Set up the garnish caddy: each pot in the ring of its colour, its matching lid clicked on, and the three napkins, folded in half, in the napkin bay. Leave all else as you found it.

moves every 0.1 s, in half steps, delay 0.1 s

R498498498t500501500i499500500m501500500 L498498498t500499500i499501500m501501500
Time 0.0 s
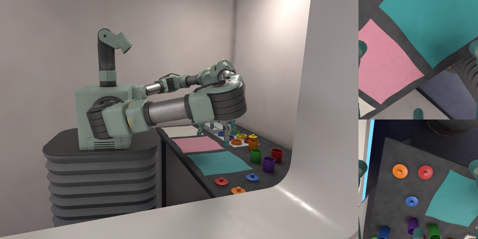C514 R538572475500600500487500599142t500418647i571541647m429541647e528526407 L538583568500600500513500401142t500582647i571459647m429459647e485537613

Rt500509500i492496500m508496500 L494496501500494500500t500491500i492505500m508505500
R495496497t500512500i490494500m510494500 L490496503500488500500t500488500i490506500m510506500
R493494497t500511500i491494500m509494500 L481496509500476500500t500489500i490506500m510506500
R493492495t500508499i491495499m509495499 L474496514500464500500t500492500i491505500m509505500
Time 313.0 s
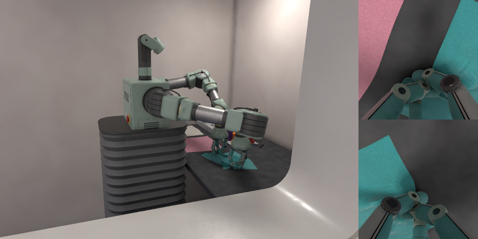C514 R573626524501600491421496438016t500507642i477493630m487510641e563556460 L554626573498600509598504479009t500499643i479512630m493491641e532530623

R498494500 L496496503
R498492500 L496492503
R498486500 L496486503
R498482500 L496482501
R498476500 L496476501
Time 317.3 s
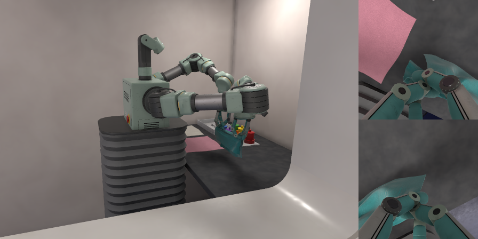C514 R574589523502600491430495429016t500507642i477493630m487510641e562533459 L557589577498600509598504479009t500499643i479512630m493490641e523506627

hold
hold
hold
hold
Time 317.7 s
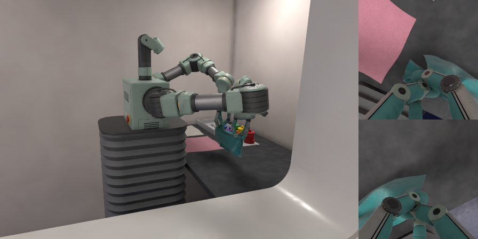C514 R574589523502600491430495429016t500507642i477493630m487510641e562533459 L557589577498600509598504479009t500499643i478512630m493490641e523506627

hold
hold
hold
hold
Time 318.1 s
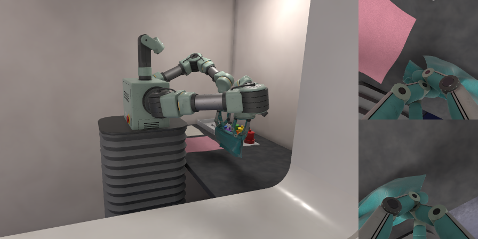C514 R574589523502600491430495429016t500507642i477493630m487510641e562533459 L557589577498600509598504479009t500499643i479512630m493490641e523506627

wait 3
B500501501
B500508506
B501521517
L495496509498500500500 B502536529
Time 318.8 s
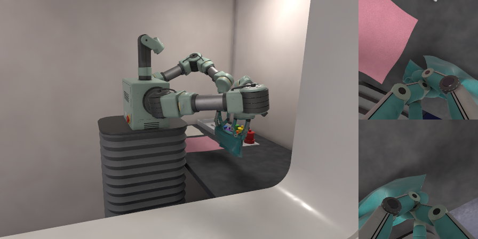C514 R574590525502600492431496428016t500507642i477493630m487510641e562533461 L557589579497600509598505480009t500499643i479512630m493490641e522506629

B502548538
B502555542
R493496507500500498500 L493500509 B501555542
R497498494 B501548538
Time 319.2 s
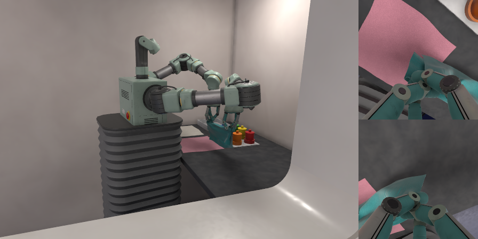C514 R569589562503600491440495420016t500507642i477493630m487510641e565533492 L545589613496600507599505491010t500498642i478512630m493489641e506506655

B501536529
B501521517
hold
hold
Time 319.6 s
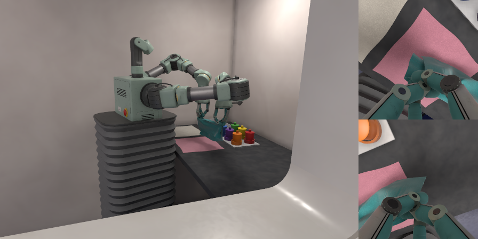C514 R562589583505600492446496416016t500507642i477493630m487510641e563534515 L535589632496600507600504498010t500498642i478512630m493489641e493506673

hold
hold
Li501500500
hold
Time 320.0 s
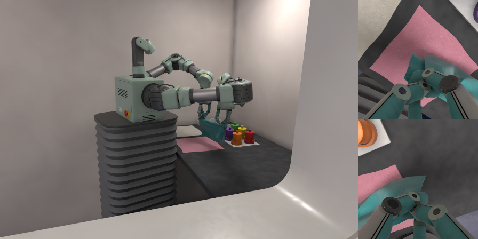C514 R564590580504600493445496416016t500507642i477493630m487510641e564534515 L537589629495600508600505498010t500499642i478512630m494489641e493506673

hold
hold
hold
hold
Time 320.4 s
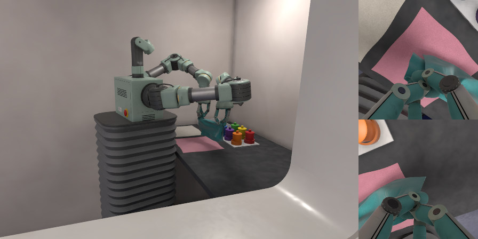C514 R563589581504600492445496416016t500507642i477493630m487510641e564534516 L536589631496600507600504498010t500498642i479512629m494489641e492506673

hold
hold
hold
hold
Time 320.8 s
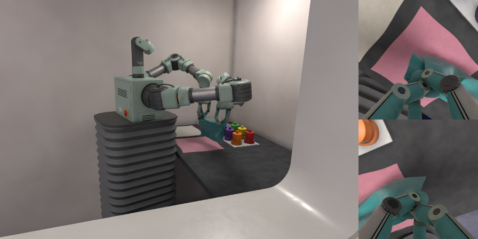C514 R564589581504600492445496416016t500507642i477493630m487510641e564534516 L536589630496600507600505498010t500498642i479512629m494489641e492506673

hold
hold
hold
hold
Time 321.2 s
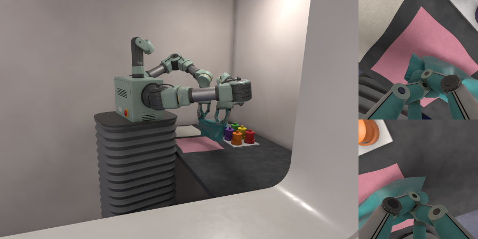C514 R564589581504600492445496416016t500507642i477493630m487510641e564534516 L536589630496600508600505498010t500498642i478512629m494489641e492506673

R497496507 L497496507500502500500
R496494513 L498494512
R497492521502498500500 L499492522500504500500
R496488529 L500490530500506500500
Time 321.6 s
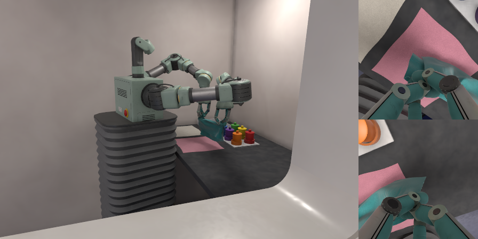C514 R564589582504600492446496416016t500507642i477493630m487510641e564534516 L536589631496600508600505497010t500499642i479512629m494489641e492506674

R497486537 L500486540502508500500
R497484545502498498500 L501484548502510500500
R496482553504496497500 L503482558502512502500
R495480561506496497500 L503480564502516502500
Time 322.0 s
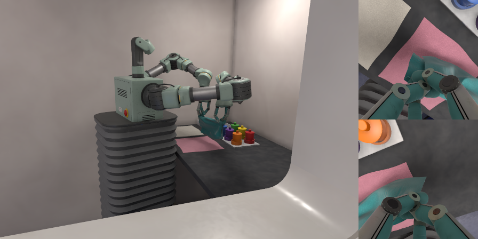C514 R564587588505600493446497416016t500507642i477493630m487510641e565533521 L537587638496600508600505493010t500499642i479512629m494489641e490505677

R494478566506496497500 L502478570502516502500
R494478568504496497500 L502478570502516502500
R494478568504494499500 L503478572502516502500
R496478567504496499500 L504478570502516500500
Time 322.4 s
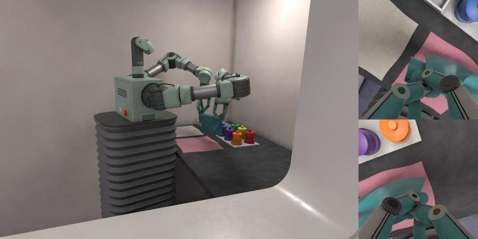C514 R564584599506600496449500414016t500507642i477493630m487510641e566531530 L538584649495599510599506484010t500498642i479512629m494489641e486504681

R496476565506496499500 L503478572502516500500
R496476565506496497500 L502478570502516502500
R496476565 L503478572502516502500
R496478567504494497500 L504480570502516502500
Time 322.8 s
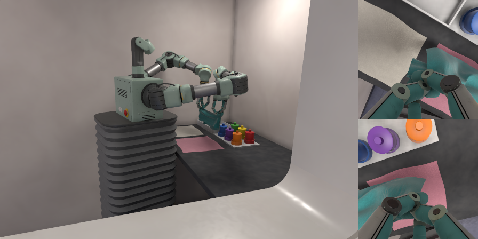C514 R563581610507600499451502413016t500507642i477493630m487510641e566529540 L540581661496599511597507475010t500498642i478512629m494489641e482502685

R496480567504494497500 L505480572502514502500
R496482567506494497500 L505482572502514502500
R494484568506494497500 L503484572504514501500
R494486568506492497500 L502486570505516503500
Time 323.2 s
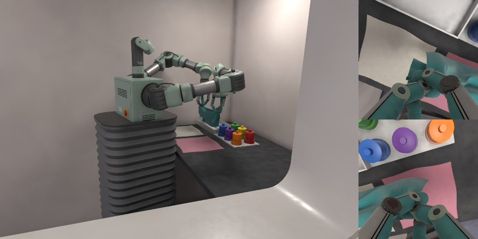C514 R563578621508600501453505412016t500507642i477493630m487510641e565527550 L541578673496599513594508467009t500499642i479512629m494489641e479502688

R494490568504490497500 L503490572507516503500
R494494570503490495500 L503494572507516505500
R496498569503488495500 L503498572509514505500
R494500570505486495500 L503502572509514505500
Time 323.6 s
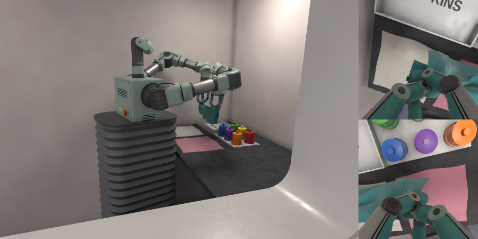C514 R563577633509599504458507409016t500507642i477493630m487510641e563525560 L542577685495599516590511459009t500499642i479512629m494489641e477502690

R494502568505486495500m510492494 L502502570509514505500
R494504568505486495500 L502504570509514505500
R494504568503486495500 L502504570509514505500e512530510
R494504568503486495500 L503504572509514505500e510534513
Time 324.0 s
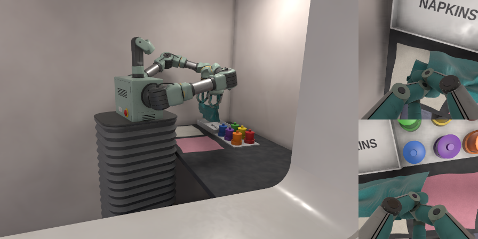C514 R562578645511599507466510407016t500507642i477493630m487510641e560526569 L543578697494598521586516452010t500499642i479512629m494489641e477504691

R494504568503486495500 L503504572509514505500
R496506565503486495500 L503504572509512507500
R501510564505488493500 L508510568509514507500e521544505
R507518560505488493500 L513516563509514505500e527546502
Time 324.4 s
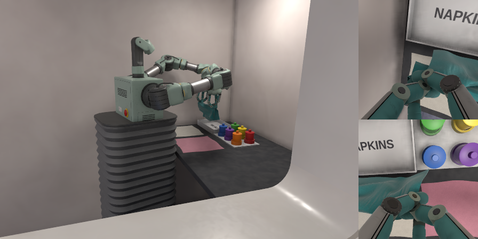C514 R562579657513599509474512404016t500507642i477493630m487509641e556526580 L544579710492596526582521447010t500499642i479512629m494489641e478508693

R514524551505490491500 L518526552508514503500
R518528540503494492500 L521528543510514501500
R520528527503496492500 L521528529508512501500
R518526515503498493500 L519526519508510499500t500488492m511514491
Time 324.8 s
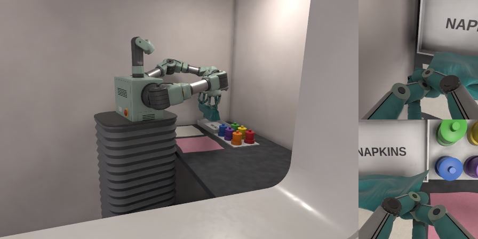C514 R565583666517598512479515403016t500508642i476493630m487508641e552529587 L547583719493595531577525441009t500499642i479512629m495489641e481514694

R515520508 L516520510506508499500
R512516502 L511516504
R508508501502500498500 L506508501
L502502500502502500500
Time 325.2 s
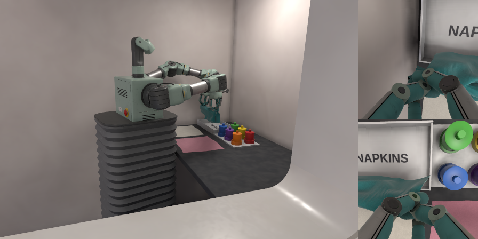C514 R567587668519597513480517403016t500508642i476493630m487508641e552532590 L550587721494594534575527439009t500499643i479512629m495489641e484518693

hold
hold
hold
hold
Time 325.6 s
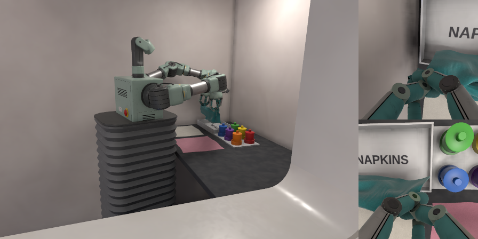C514 R568587668520597513480517404016t500508642i476493630m487508641e552532590 L551587722494594534574527439009t500499643i479512629m495489641e484519693

hold
hold
hold
hold
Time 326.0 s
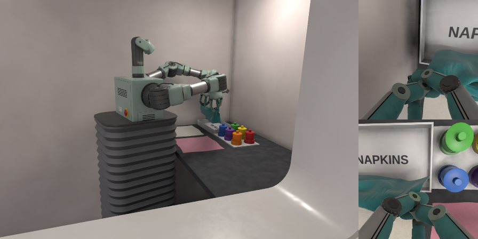C514 R568587668520597513480517404016t500508642i476493630m487508641e552532590 L551587722494594534574527439010t500498643i479512629m495489641e484519693

hold
hold
hold
hold
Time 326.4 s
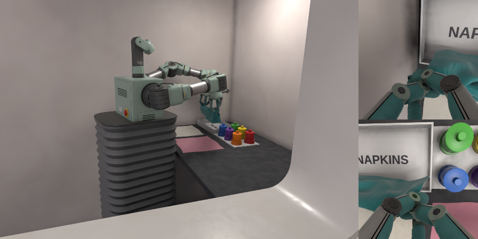C514 R568587668520597513480517404016t500508642i476493630m487508641e552532590 L551587722494594534574527439009t500499643i479512629m495489641e484519693

hold
hold
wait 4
R499502496 L500500498498500498500
R502506498 L502506498
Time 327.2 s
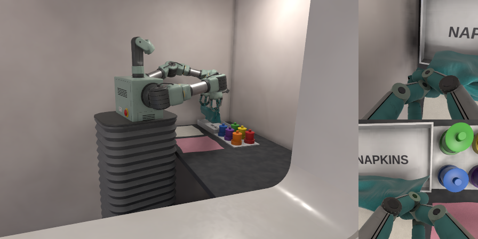C514 R568587668520597513480517404016t500508642i476493630m487508641e552532590 L551587722494594534574527439009t500499643i479512629m495489641e484519693

R506514499 L506512499493502497500
R508518501502500498500 L510518499492502497500
R512526502 L514526500489502496500
R513532504501500496500 L516530500489502494500
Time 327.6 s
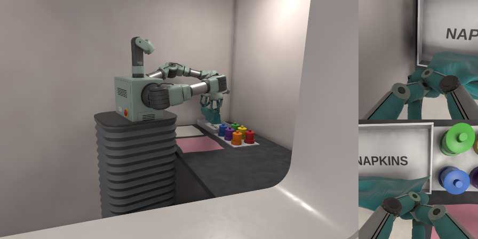C514 R569589669520597513480517404016t500508642i476493630m487508641e552534590 L552589722496595531574524437010t500498643i479512629m495489641e485521693

R514536502501500496500 L514536498491504493500
R512538502503498493500 L514536500495504491500
R514538502503500492500e499540506 L512538500499502490500
R514538502503500492500 L514536502502502488500
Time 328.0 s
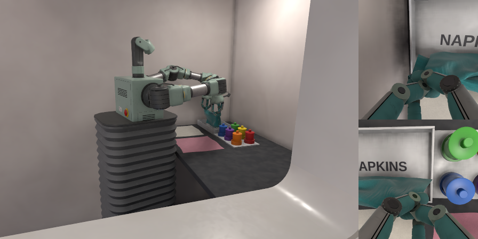C514 R571595670522597514481519404016t500508642i476493630m487508641e552538591 L555595722499597526574518435010t500498643i479512629m495489641e486526694

R517534504503500492500 L516534502504502487500
R521532503503500492500 L519532503504502487500
R525530504503500492500 L523530505504502487500
R529528506503500493500 L525528506506502487500
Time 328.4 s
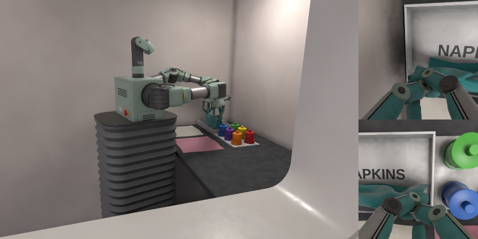C514 R575602671527595515481521404016t500508642i476493630m487508641e552543591 L558602723506596527574514434010t500499643i479512629m495489641e485530695

R529528506503500493500 L527526508506502487500
R529526506503500492500 L527526508506502487500
R529526506503500492500 L529524508508500487500
R531522507503500492500 L529524506508502487500
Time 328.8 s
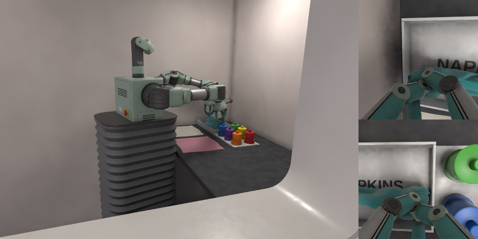C514 R580607672530594517482523404016t500508642i476493630m487508641e551547592 L563607725513595530575510434010t500499643i479512629m495489641e487535695

R533520507505500491500 L531522506508502485500
R533520507505500491500 L530520510508502485500
R533520507504500489500 L532518509510502484500
R533516507502500490500 L532516509510502484500
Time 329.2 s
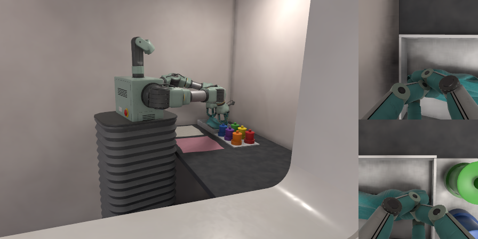C514 R585611674535592518483525405016t500508642i476493630m487508641e550550594 L569611727521592533575507434010t500498643i479512629m495489642e488539694

R531514506503500492500 L529514508510502484500
R527512504503500492500 L523510507508502487500
R521508503 L517506504506500489500
R514504500 L512504502505500493500
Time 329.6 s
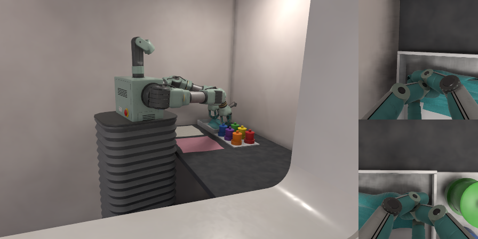C514 R591614676539590520485527405016t500508642i476493630m487508641e547553597 L575614729529588538574504433010t500498643i479512629m495489642e490544692

R508500499502500498500 L506500499503500495500
hold
hold
hold
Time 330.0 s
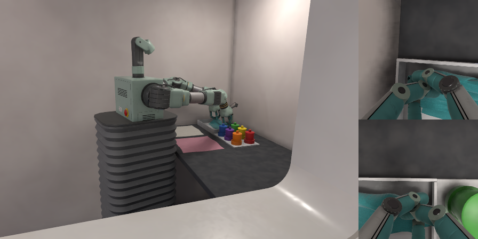C514 R594615677541589520485528405016t500508642i476493630m487508641e546554598 L577615730531586539575503433009t500499643i479512629m494489642e491545691

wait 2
R497498492 L495496495
R497496490 L495496493
R496496488
L495494493
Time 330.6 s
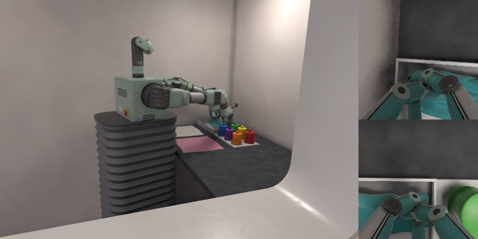C514 R594615676541589520485528405016t500508642i476493630m487508641e547554597 L577615729532586539574503433010t500499643i479512629m494489642e491545691

hold
hold
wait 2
Ri502496500m510494494 Lt500489492i501500501m512513490
Rt500502497i512501507m505496498 Lt500497496i511494508m506510495
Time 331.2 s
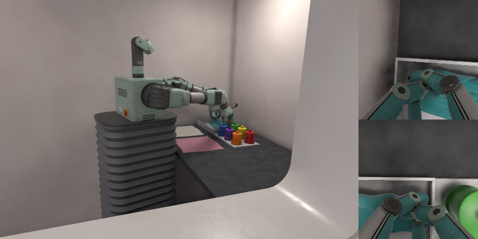C514 R593615676541589520485528405016t500508642i476493630m487508641e547554596 L577615729532586539575503433010t500498643i479512629m494489642e490545692

Rt500483503i526510513m497501503 Lt500513501i524486513m493503501
Rt500470505i541520516m491505505 Lt500527506i541477517m484497505
Rt500468505i540520515m490508505 Lt500527504i538478515m482496505
Rt500481501i532515511m492505503 Lt500519502i536481511m484495504
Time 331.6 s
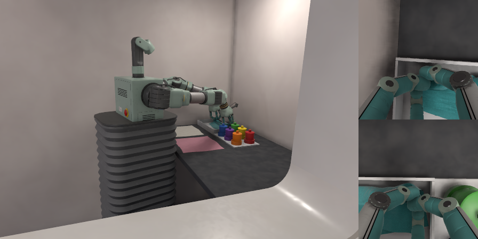C514 R594615676541589520485528405009t500487646i498503640m482510645e547554596 L577615729532586539575503433007t500516646i500499640m486489644e490545692

Rt500492499i518507504m496502501 Lt500506499i517490503m493498501
Rm499500500 Li507496501m498499500
Ri504501501 Lm501500500
Rt500499501 Lt500499500i499500500
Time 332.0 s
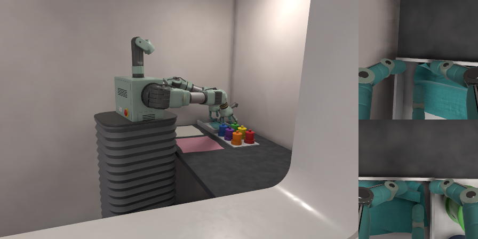C514 R593615676541589520485528405037t500474646i523513647m476513647e547554596 L577615729532586539575503433039t500527646i524486646m476486647e490545692

Rt500499501 Lt500500501
hold
hold
hold
Lt500500499
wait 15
R497492496 L495490495
R495484497 L493484493
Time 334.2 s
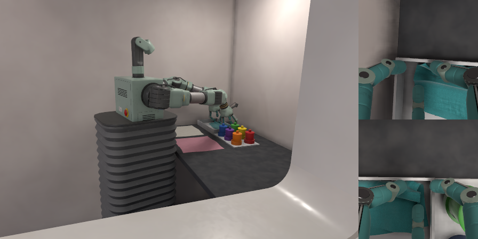C514 R593615676541589520485528405038t500473647i524513647m476513646e547554596 L577615729532586539575503433039t500527646i523486646m476486647e490545692

R492474497 L491474493498500502500
R490464498500500502500 L489466492
R488454498498502502500 L488456488496500503500
R486446498 L488448486496500503500
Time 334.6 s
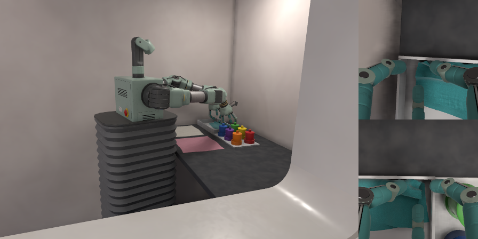C514 R593611676541589520485528405038t500473647i524513647m476513646e548552596 L576611729531587539574503433039t500527646i523486646m476486647e490542692

R483442496499500504500 L487442484494500503500
R485440496 L488442486494500503500
R485442496499500504500 L490440485
R486442498 L490442485496500503500
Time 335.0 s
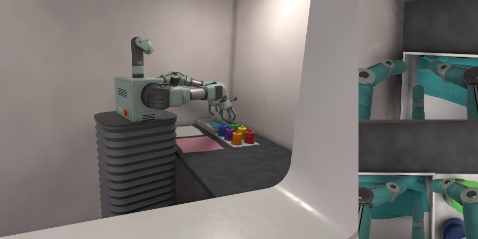C514 R590602676539590519484527405038t500473647i524513647m476513646e548546596 L574602727530588536574502433039t500527646i523486646m476486647e488536694

R488446498498500502500 L490446485496500503500
R490454498 L490454487496500503500
R492464497500500502500 L492462489
R492472497500500502500 L495472491
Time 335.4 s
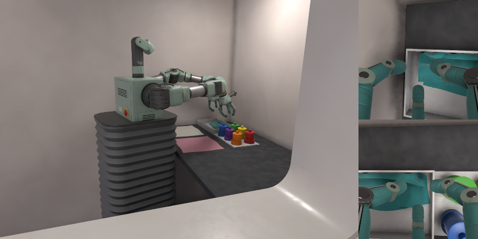C514 R589594677538591518484526405038t500473647i524513647m476513646e547540597 L573594725528590534574502433039t500527646i523486646m476486647e487530694

L495482493
L495490495
hold
L497496496
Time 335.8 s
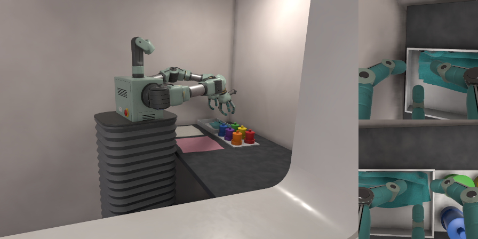C514 R588592677537591518483526405038t500473647i524513647m476513646e547538597 L573592724528590534574502433039t500527646i523486646m476486647e486528694

R497496494
hold
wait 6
R496502499 L497502494498500500500
R492508501502500502500 L497508492
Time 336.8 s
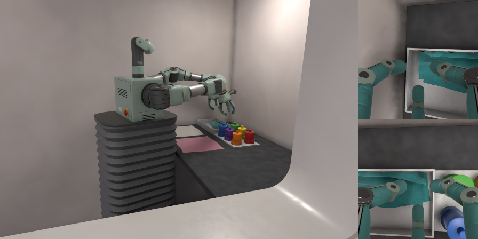C514 R588592677537591518483526405038t500473647i524513647m476513646e547538597 L573592724528590534574502433039t500527646i523486646m476486647e486528694

R487518506 L494518489496502503500
R483526509505498503500 L492526487494502503500
R478534513507498503500 L492536485492502503500
R474540516507498503500 L489542483490500503500
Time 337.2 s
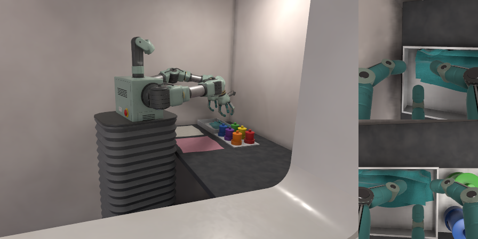C514 R586595678536591520483527405038t500473647i524513647m476513646e547540598 L573595723527591531574501433039t500527646i523486646m476486647e487530694

R472544518508498503500 L489544481490500503500
R473546520508498503500 L489546479490500503500
R472548518509498505500 L489548479490502503500
R472548518507498505500 L489548479490502503500
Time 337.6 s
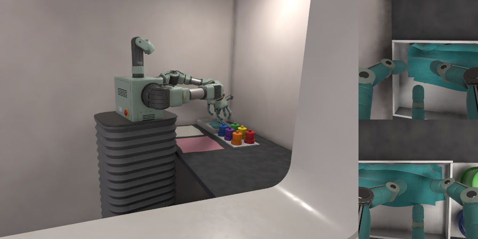C514 R582603682534591524484531406038t500473647i524513647m476513646e546545598 L571603721525593526574499432039t500527646i523486646m476486647e487534695

R476550516 L489552483492502503500
R481552511505498503500 L492552487494500503500
R487550506 L495550491497500505500
R492544501503500504500 L497542492
